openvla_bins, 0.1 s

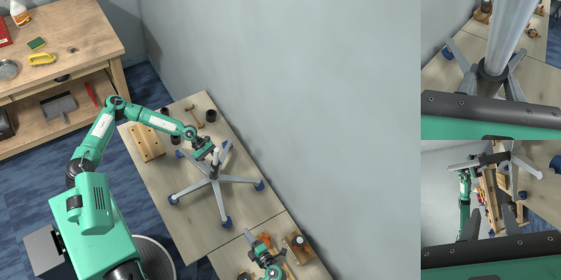R 152 397 1510, -49 -61 63, 9 68 73, 36. L 26 128 1755, 60 79 15, -70 61 -37, 42. Base. Camera 1781, 4 -50 -87

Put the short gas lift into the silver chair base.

128 128 128 128 128 128 83 128 129 130 128 128 128 70 128 128 128
